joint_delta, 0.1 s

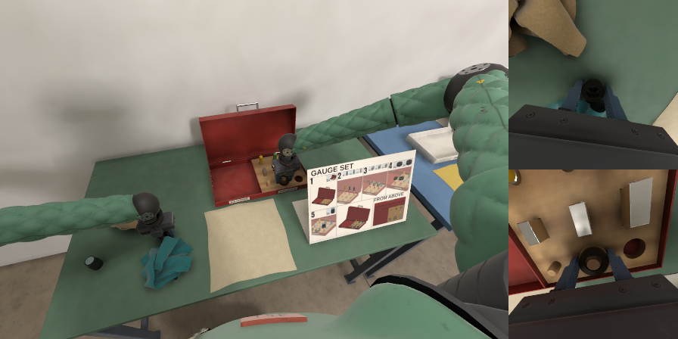R joints 87 49 -125 105 -104 56 -119, 683 -297 41, 0 -1 -100, 0 -100 1, 52. L joints 70 52 -111 118 59 -65 76, 557 225 15, 0 0 -100, 0 -100 0, 39. Torso joints 888. Base. Head -14 49. Camera 141 -20 794, 63 -16 -76, -25 -97 0

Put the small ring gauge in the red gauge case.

R502498496499501497501494 L500500500500500500500494 B500500500
